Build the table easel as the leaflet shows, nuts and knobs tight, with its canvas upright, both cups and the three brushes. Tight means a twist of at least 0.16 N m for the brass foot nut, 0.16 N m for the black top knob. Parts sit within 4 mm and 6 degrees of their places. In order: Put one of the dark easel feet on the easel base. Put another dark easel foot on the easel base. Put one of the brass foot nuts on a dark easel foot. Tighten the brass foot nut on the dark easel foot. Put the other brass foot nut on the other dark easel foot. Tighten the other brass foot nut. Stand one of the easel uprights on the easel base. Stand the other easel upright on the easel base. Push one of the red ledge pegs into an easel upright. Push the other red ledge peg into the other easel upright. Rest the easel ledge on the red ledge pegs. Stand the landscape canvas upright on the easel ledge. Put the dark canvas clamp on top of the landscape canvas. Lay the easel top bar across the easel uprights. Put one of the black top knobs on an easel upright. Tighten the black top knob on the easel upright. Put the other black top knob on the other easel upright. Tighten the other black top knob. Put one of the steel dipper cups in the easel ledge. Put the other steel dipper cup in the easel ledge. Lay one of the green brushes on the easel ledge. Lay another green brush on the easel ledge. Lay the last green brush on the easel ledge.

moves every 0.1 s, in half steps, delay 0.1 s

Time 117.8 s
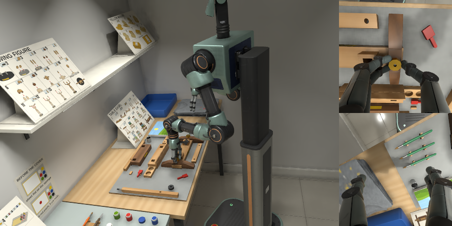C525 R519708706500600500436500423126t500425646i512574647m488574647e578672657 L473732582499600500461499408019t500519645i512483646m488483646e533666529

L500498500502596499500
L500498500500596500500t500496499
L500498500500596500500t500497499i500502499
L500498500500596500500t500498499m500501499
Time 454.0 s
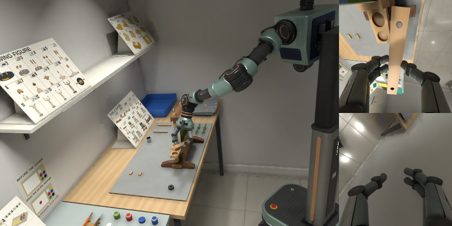C525 R644658764484589542456455578036t500473646i512526646m488526646e696652690 L482695561466588467588518457022t500519644i512480646m488479646e558605538

L442418486492494508500
L444414516504488505500
L450414541517484504500
L460418559522482501500
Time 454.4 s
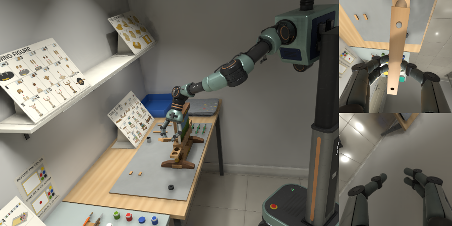C525 R644658764484589542456455578036t500473646i512526646m488526646e696652690 L467676559464584461590521461022t500519644i512480646m488479646e553602543

L470424567524484500500
L479430579527486497500
L494440587523492492500
L510452594520498485500
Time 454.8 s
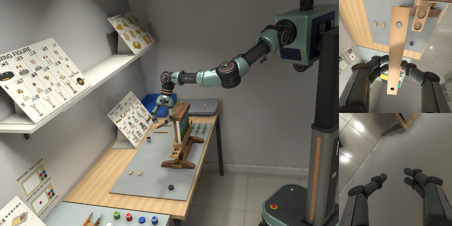C525 R644658764484589542456455578036t500473646i512526646m488526646e696652690 L461661574469591473594525476022t500519644i512480646m488479646e549608553

L521460600518504481500
L528466601515508480500
L535472602515508478500
L541478600515508478500
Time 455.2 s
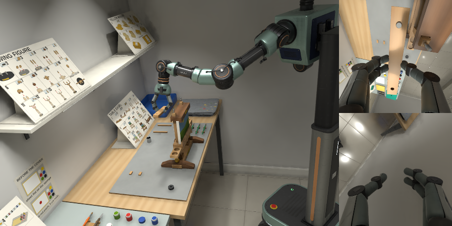C525 R644658764484589542456455578036t500473646i512526646m488526646e696652690 L465654595482597486596515475022t500519644i512480646m488479646e545613569

L543482599514508481500
L545484594514508481500
L543490579512506482500
L538496562510504487500
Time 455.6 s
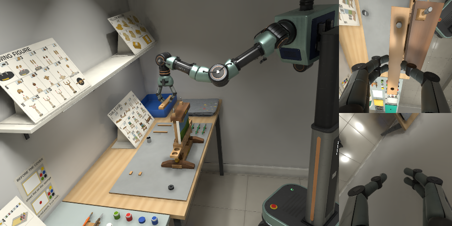C525 R644658764484589542456455578036t500473646i512526646m488526646e696652690 L472651614494600495596505472022t500519644i512480646m488479646e544615580

L522498532504502494500
L511498510
hold
L503498497502500499500m500517494
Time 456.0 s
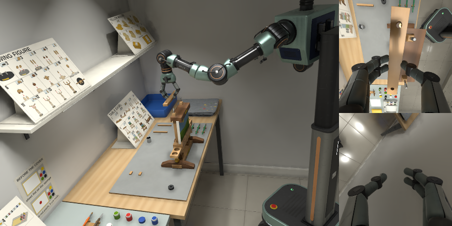C525 R644658764484589542456455578036t500473646i512526646m488526646e696653690 L477651623500600499595500470022t500519644i512480646m488479646e544616585

L504496498
hold
hold
hold
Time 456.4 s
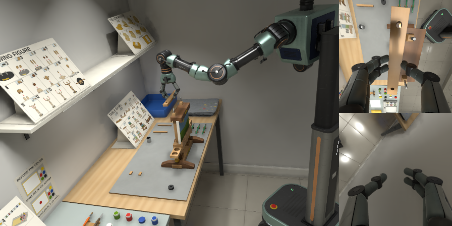C525 R644658764484589542456455578036t500473646i512526646m488526646e696652690 L477651623501600500595499470022t500519644i512480646m488479646e544615585

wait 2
L506498498
hold
L506496498
hold
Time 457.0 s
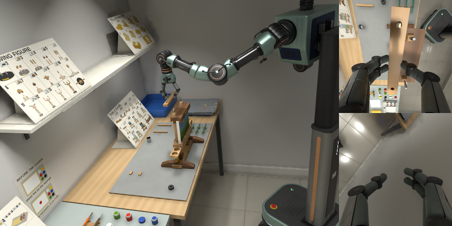C525 R644658764484589542456455578036t500473646i512526646m488526646e696652690 L477651623501600500595499470022t500519644i512480646m488479646e544616585

hold
L519500483499496503500
L531500467499492503500
L538502457499488503500
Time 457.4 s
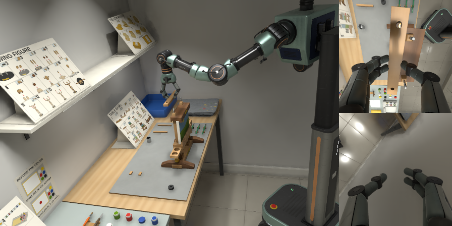C525 R644659764484589542456456578036t500473646i512526646m488526646e696653690 L479652621500600499596500471022t500519644i512480646m488479646e545617578

L536500458500488500500
L526500474
hold
hold
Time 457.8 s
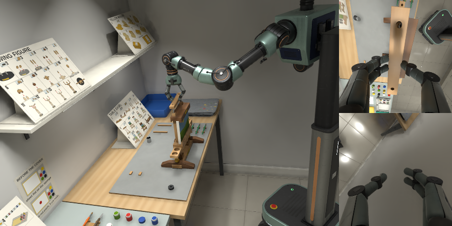C525 R644658764484589542456455578036t500473646i512526646m488526646e696652690 L485652614499600499597501477022t500519644i512480646m488479646e546615568

hold
hold
hold
hold
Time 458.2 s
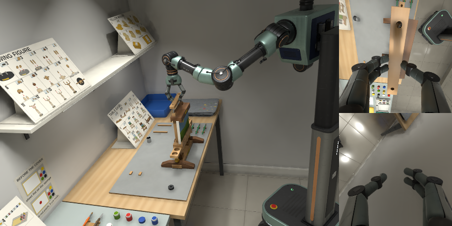C525 R644659764484589542456455578036t500473646i512526646m488526646e696652690 L484652614500600499597500477022t500519644i512480646m488479646e546615568

hold
hold
hold
hold
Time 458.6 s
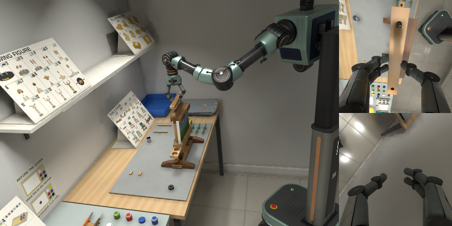C525 R644658764484589542456455578036t500473646i512526646m488526646e696652690 L485652614500600499597500477022t500519644i512480646m488479646e546615568

hold
L504498498
L504502498
L504508498
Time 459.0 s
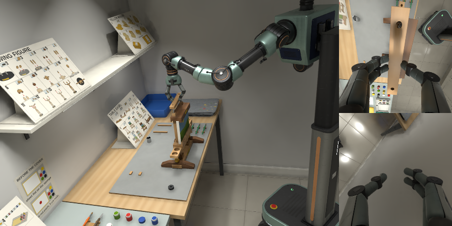C525 R644658764484589542456455578036t500473646i512526646m488526646e696652690 L484653614500600499597500477022t500519644i512480646m488479646e546616568

L504510498
L503508501501500502500
L503508501t500482493m500518493
L504508498
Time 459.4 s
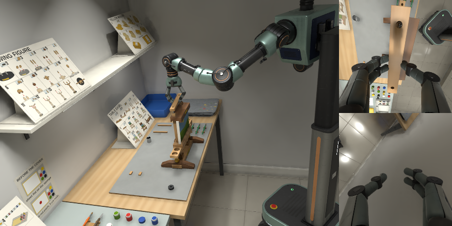C525 R644658764484589542456455578036t500473646i512526646m488526646e696652690 L484655614499600500597501477022t500519644i512480646m488479646e547616568

L504510498
L504510498500498500500
L504510500
L504496500500500500500
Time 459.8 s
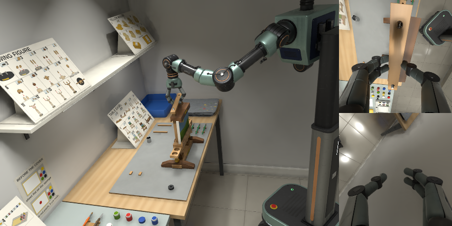C525 R644658764484589542456455578036t500473646i512526646m488526646e696652690 L484657614499600500598501478022t500519644i512480646m488479646e547617568

hold
L500498500
hold
hold
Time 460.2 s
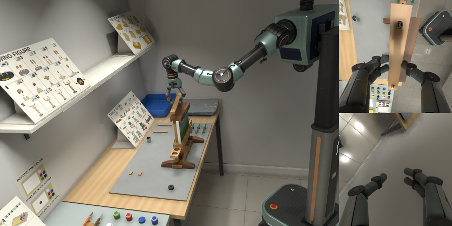C525 R644658764484589542456455578036t500473646i512526646m488526646e696652690 L484657614499600500597501478022t500519644i512481646m488480646e547617568

hold
Lt500481492i500514495
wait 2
L504498500
L507500501
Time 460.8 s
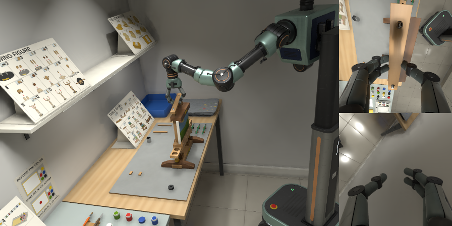C525 R644658764484589542456455578036t500473646i512526646m488526646e696652690 L484657614499600500597501478022t500519644i512480646m488480646e547617568

hold
L506500499
hold
L504500498
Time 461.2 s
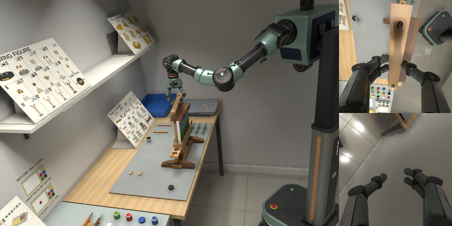C525 R644658764484589542456455578036t500473646i512526646m488526646e696652690 L485657614499600500597501477022t500519644i512480646m488480646e547617568

L503500497
hold
L501500497
hold
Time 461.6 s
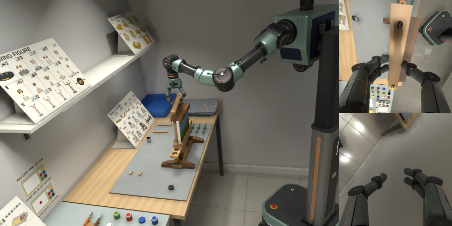C525 R644658764484589542456455578036t500473646i512526646m488526646e696652690 L484657614499600500597501477022t500519644i512481646m488480646e547617567

L500500500
hold
L501500502
hold
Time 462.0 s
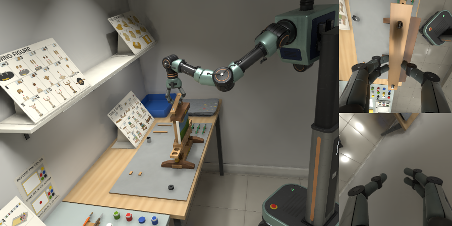C525 R644658764484589542456455578036t500473646i512526646m488526646e696652690 L484657614499600500597501477022t500519644i512480646m488480646e547617568

L505500502
hold
hold
L506500498
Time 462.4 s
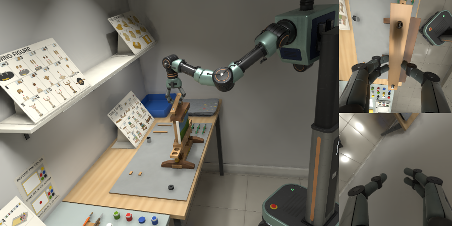C525 R644658764484589542456455578036t500473646i512526646m488526646e696652690 L484657614499600500597501478022t500519644i512480646m488480646e547617568

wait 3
L504502498
L504506498
L504510500
L502498499
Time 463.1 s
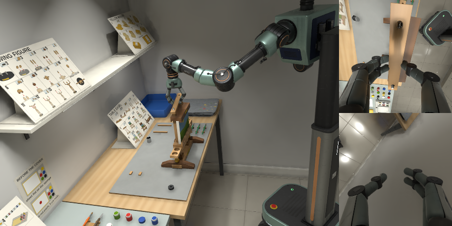C525 R644658764484589542456455578036t500473646i512526646m488526646e696652690 L484657614499600500597501477022t500519644i512481646m488480645e547617568

L502496499
Li500513496m500518492
hold
hold
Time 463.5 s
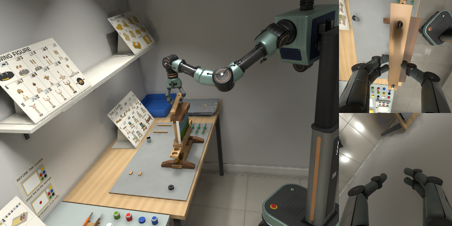C525 R644658764484589542456455578036t500473646i512526646m488526646e696652690 L484657614499600500597501477022t500519644i512480646m488480645e547617568

hold
hold
hold
L503492501
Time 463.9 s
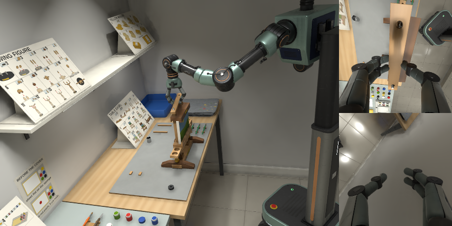C525 R644658764484589542456455578036t500473646i512526646m488526646e696652690 L484657614499600500597501477022t500519644i512480646m488480645e547617568

L504488500
L504488500
hold
L506490499
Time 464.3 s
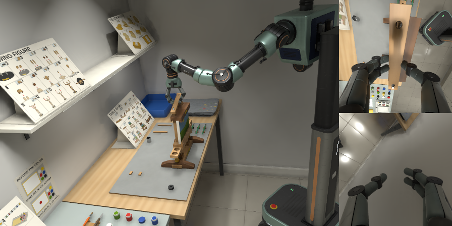C525 R644658764484589542456455578036t500473646i512526646m488526646e696652690 L484656614499600500597501478022t500519644i512480646m488480645e547617568

hold
hold
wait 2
L506494499496500502500
L506498499494502502500
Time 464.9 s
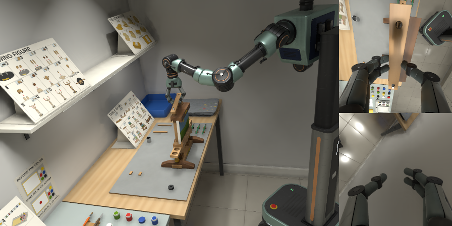C525 R644658764484589542456455578036t500473646i512526646m488526646e696652690 L484656614499600499597501478022t500519644i512480646m488480645e547617568

L506502499492502501500
L506506499490502502500
L506510499490504502500
L506514499490504502500
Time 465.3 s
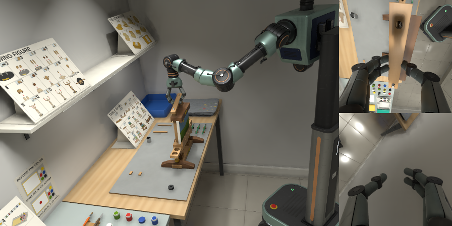C525 R645658764484589542456455578036t500473646i512526646m488526646e696652690 L485657614497600493597501475022t500519644i512480646m488480645e548619571

L502496499500500500500
hold
L501498497
hold
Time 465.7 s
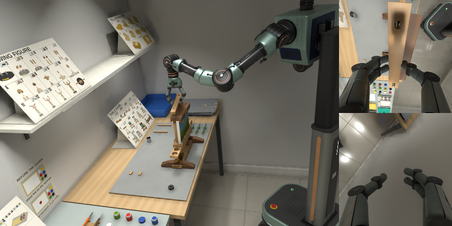C525 R644659764484589542456456578036t500473646i512526646m488526646e696653690 L484657614497600494597501475022t500519644i512480646m488480645e547619571

hold
hold
hold
L504498500498500501500
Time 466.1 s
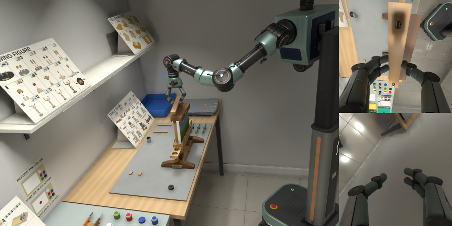C525 R644658764484589542456455578036t500473646i512526646m488526646e696652690 L484657614497600493597501475022t500519644i512480646m488480645e547619571

L505498502
L506498504
L507500501
L508500499
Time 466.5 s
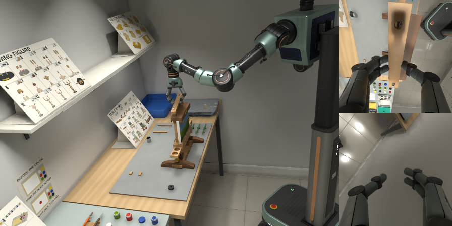C525 R644658764484589542456455578036t500473646i512526646m488526646e696652690 L485657614497600493597501476022t500519644i512480646m488480645e548619572

L507498495
hold
L503500497
L503498497
L501498497
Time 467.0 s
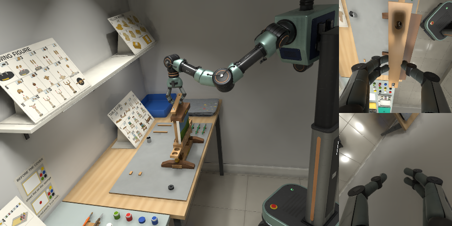C525 R644658764484589542456455578036t500473646i512526646m488526646e696652690 L485657614497600493597501475022t500519644i512480646m488480645e548619571

hold
L500498500
L500498500
L501498502
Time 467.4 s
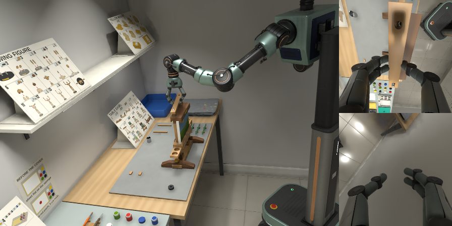C525 R644658764484589542456455578036t500473646i512526646m488526646e696652690 L484657614497600493597501475022t500519644i512480646m488480645e547619571

L503498503
L505498502
L507498501
L506498499
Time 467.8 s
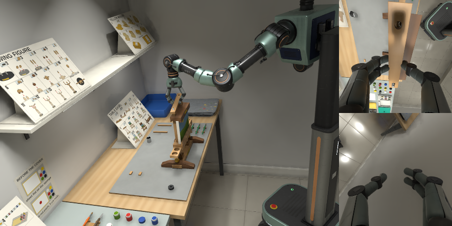C525 R644658764484589542456455578036t500473646i512526646m488526646e696652690 L484657614497600493597501475022t500519644i512480646m488480645e547619572

L506498498
hold
L504498498
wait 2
L504500498498500501500
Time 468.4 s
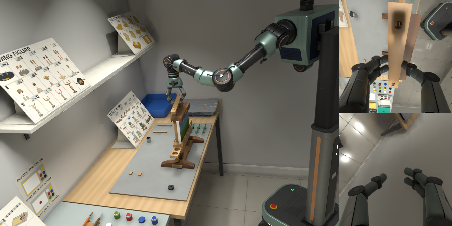C525 R644658764484589542456455578036t500473646i512526646m488526646e696652690 L484657614497600493597501475022t500519644i512480646m488480645e548619571

L506504499496502502500
L506508499494502501500
L504498498500500500500
L502496499
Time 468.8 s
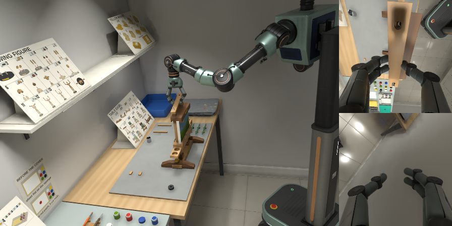C525 R645658764484589542456455578036t500473646i512526646m488526646e696652690 L485657614497599490597501474022t500519644i512480646m488480645e548620572

hold
hold
hold
L504498500
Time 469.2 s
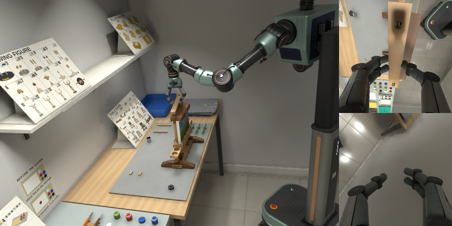C525 R644658764484589542456455578036t500473646i512526646m488526646e696652690 L484657614497600492597501475022t500519644i512480646m488480645e548619572

hold
L502494499
L504488498502500499500
L504486498
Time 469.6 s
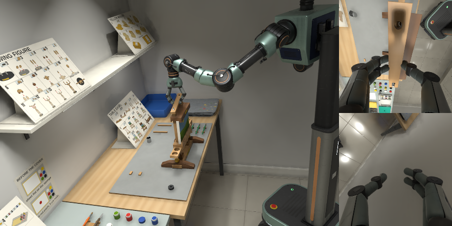C525 R644658764484589542456455578036t500473646i512526646m488526646e696652690 L484657614497600492597501475022t500519644i512480646m488480645e548619572

hold
hold
hold
hold
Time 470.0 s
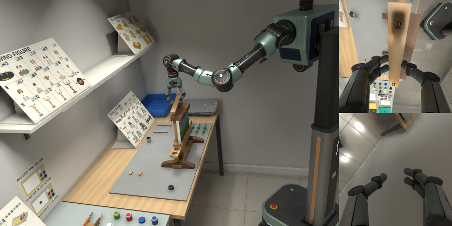C525 R644658764484589542456455578036t500473646i512526646m488526646e696652690 L484656614498600493597501475022t500519644i512480646m488480645e547619571

hold
hold
L504492500498500501500
L506496499494500502500
L507502501493502503500
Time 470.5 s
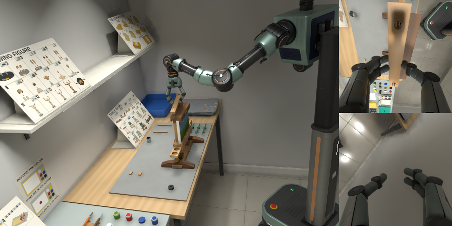C525 R644658764484589542456455578036t500473646i512526646m488526646e696652690 L484656614497600491597501475022t500519644i512480646m488480645e547619572

L507506501490504502500
L507508501490504502500
L505512502490502502500
L502498499500500500500
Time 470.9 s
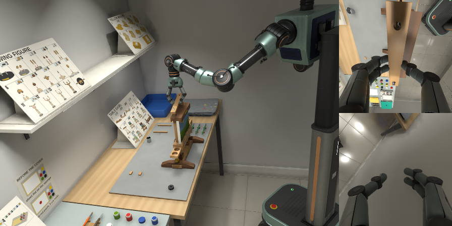C525 R645658764484589542456455578036t500473646i512526646m488526646e696652690 L485657614495599485596501473022t500519644i512480646m488480645e548621576

L502496499502500499500
hold
hold
L506498499500500500500
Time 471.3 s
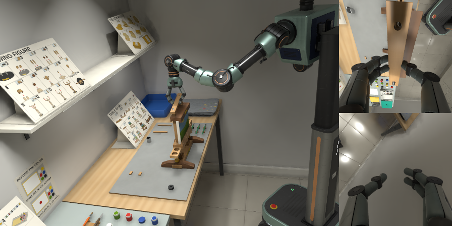C525 R644658764484589542456455578036t500473646i512526646m488526646e696652690 L484657614495599486596501473022t500519644i512480646m488480645e548621575

hold
hold
hold
L503498501498500501500
L505500502
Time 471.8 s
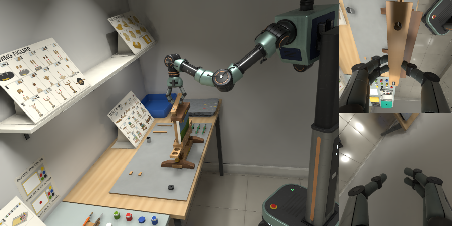C525 R644658764484589542456455578036t500473646i512526646m488526646e696652690 L485657614495599486596501473022t500519644i512480646m488480645e548621576

hold
L506500499
L506500498
hold
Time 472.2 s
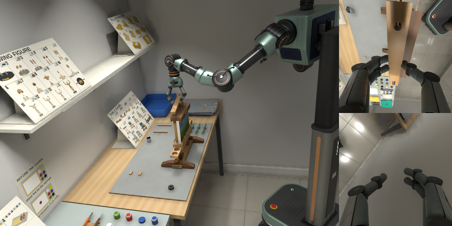C525 R644658764484589542456455578036t500473646i512526646m488526646e696652690 L485657614495599485596501473022t500519644i512480646m488480645e548621576

L503500497
hold
L503500497
L501500497
hold
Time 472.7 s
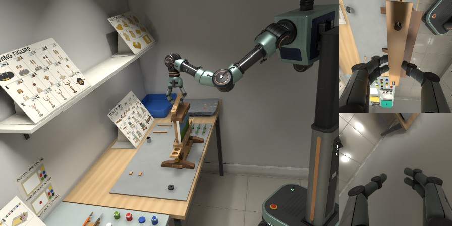C525 R644658764484589542456455578036t500473646i512526646m488526646e696652690 L485657614495599485596501473022t500519644i512480646m488480645e548621575

L502500499
L503500501
hold
L503500501
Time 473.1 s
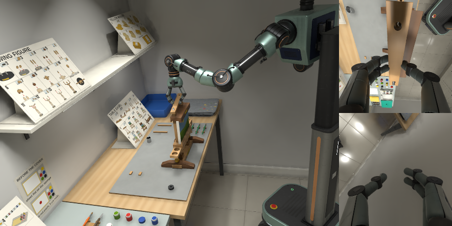C525 R644658764484589542456455578036t500473646i512526646m488526646e696652690 L484657614495599485596501473022t500519644i512480646m488480645e548621576

hold
L504500500
L506500498
hold
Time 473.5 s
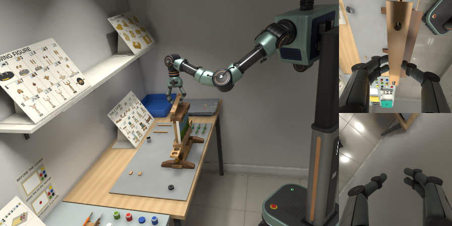C525 R644658764484589542456455578036t500473646i512526646m488526646e696652690 L485657614495599485596501473022t500519644i512480646m488480645e548621576

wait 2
L504502498498500501500
L504506500496502502500
L504510500494502501500
L502498499500500500500
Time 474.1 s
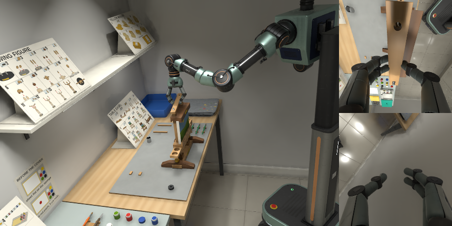C525 R644658764484589542456455578036t500473646i512526646m488526646e696652690 L485657614495599484596501473022t500519644i512480646m488480645e548621576

hold
L501498497
hold
L506498498500500500500
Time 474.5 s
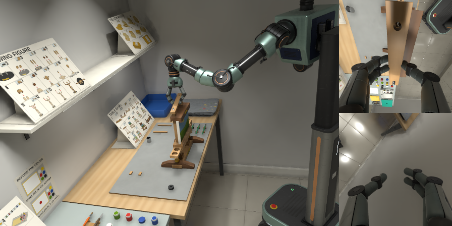C525 R644658764484589542456455578036t500473646i512526646m488526646e696652690 L484657614495599484596501473022t500519644i512480646m488480645e548621576

hold
hold
L502492499
L502488499
